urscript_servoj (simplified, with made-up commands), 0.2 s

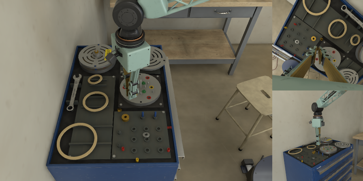R joints 7 51 64 1 65 -35, 1001 -112 107, 0 1 -100, 46 -89 -1, 8. Torso joints 163. Camera 991 469 763, -1 -67 -74, -100 1 0
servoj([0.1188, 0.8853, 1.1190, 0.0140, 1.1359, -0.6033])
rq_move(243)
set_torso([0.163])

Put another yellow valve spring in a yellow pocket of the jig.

servoj([0.1721, 0.8900, 1.1091, 0.0035, 1.1445, -0.6695])
rq_move(255)
